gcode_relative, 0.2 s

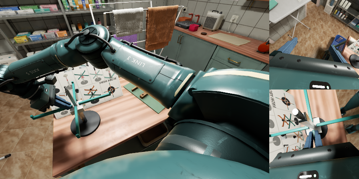R 509 -50 172, -14 -45 -88, -95 32 -1, 8. L 375 445 328, 76 14 -63, 18 -98 0, 110. Base. Head -43 44. Camera 89 -57 554, 53 -50 -69, -69 -73 0

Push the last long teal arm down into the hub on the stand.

T1 G91 G1 X-0.1 Y0.0 Z-7.3 A0.0 B0.0 C0.0 S0.1
